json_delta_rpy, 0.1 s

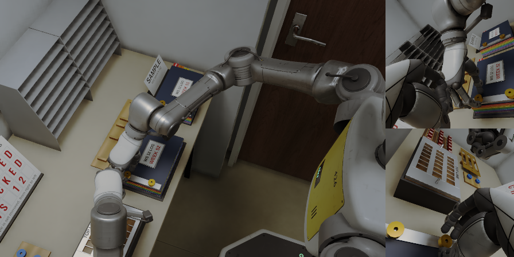R 635 -12 69, 1 -2 -100, 34 94 -1, 21, tips 16 32 134, 26 69 135, 6 69 134, -11 46 61. L 618 90 161, 13 -23 -96, -49 83 -27, 0, tips 25 -68 94, 24 -58 110, 6 -43 69, -11 -41 63. Base. Camera 346 483 1128, 12 -56 -82, -95 -31 8

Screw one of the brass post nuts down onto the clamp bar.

{"right": {"rotation": {"roll": -0.1, "pitch": -0.1, "yaw": 12.4}, "grip": 0.21, "middle": {"middle_x": 0.0, "middle_y": 0.7, "middle_z": 1.1}, "ring": {"ring_x": 0.0, "ring_y": -0.1, "ring_z": 1.7}}}
